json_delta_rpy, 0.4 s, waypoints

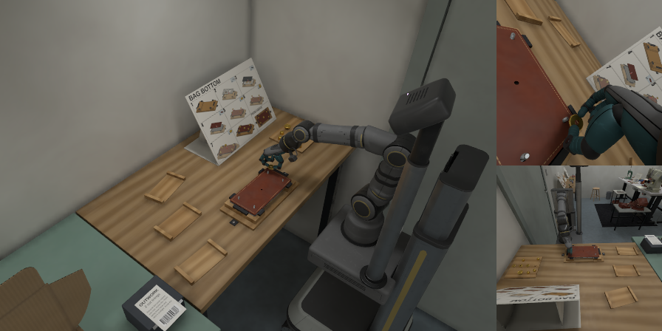R 420 90 65, 0 0 -100, 97 25 0, 8, tips 15 24 91, 15 53 91, 6 37 54. Base. Camera -179 1008 1006, 46 -60 -65, -79 -62 1

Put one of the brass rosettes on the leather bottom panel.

{"arm": {"position": {"x": -41.4, "y": 129.3, "z": 4.4}, "rotation": {"roll": 0.3, "pitch": 0.3, "yaw": 19.7}, "grip": 0.00, "thumb": {"thumb_x": 0.2, "thumb_y": 2.7, "thumb_z": -1.5}, "index": {"index_x": 0.5, "index_y": -3.1, "index_z": -1.2}, "middle": {"middle_x": 0.0, "middle_y": 0.0, "middle_z": -0.1}}}
